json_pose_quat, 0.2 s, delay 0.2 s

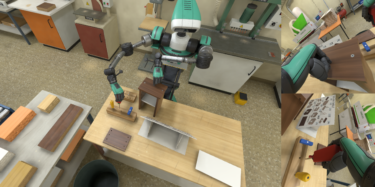R 647 -325 288, 25 -9 -96, 39 92 1, 35, tips 15 22 124, 22 76 126, 4 68 125, -12 63 121, -27 66 109. L 447 -91 335, 29 7 -95, -92 -24 -30, 0, tips 21 -44 80, 17 -51 125, 6 -44 75, -10 -40 66, -22 -39 60. Base. Camera 1208 29 1209, -58 -18 -80, -33 94 3
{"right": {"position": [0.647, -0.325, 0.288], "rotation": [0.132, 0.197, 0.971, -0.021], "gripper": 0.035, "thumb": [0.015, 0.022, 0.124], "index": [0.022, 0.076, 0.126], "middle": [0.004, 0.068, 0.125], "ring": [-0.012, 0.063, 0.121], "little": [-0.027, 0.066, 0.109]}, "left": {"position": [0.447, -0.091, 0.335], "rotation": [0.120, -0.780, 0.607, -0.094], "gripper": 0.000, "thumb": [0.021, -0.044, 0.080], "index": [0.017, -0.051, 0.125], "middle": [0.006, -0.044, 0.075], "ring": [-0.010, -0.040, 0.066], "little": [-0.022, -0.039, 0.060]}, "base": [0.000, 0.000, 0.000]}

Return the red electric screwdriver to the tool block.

{"right": {"position": [0.646, -0.325, 0.243], "gripper": 0.020, "thumb": [0.016, 0.035, 0.122], "index": [0.020, 0.060, 0.123], "middle": [0.005, 0.069, 0.126]}, "left": {"position": [0.445, -0.091, 0.332], "rotation": [0.119, -0.780, 0.607, -0.091], "thumb": [0.022, -0.045, 0.080], "index": [0.017, -0.052, 0.125], "ring": [-0.010, -0.041, 0.066]}}
